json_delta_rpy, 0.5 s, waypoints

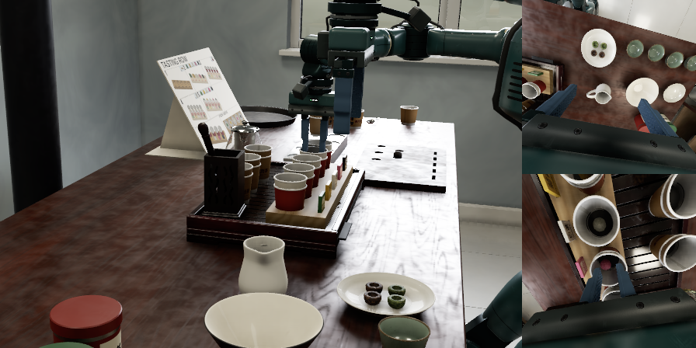R 518 -124 131, 0 0 -100, 100 1 0, 26. L 381 387 301, 0 0 -100, 0 100 0, 110. Base. Camera 264 1299 476, 24 -93 -27, -97 -26 2

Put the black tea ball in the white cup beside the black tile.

{"right": {"position": {"x": -35.6, "y": -92.0, "z": 30.3}, "rotation": {"roll": 0.0, "pitch": 0.4, "yaw": 0.0}, "grip": 0.33}, "left": {"position": {"x": -0.4, "y": 0.0, "z": -0.1}}, "base": {"forward": -0.2, "left": -0.1, "turn_left": 0.0}}
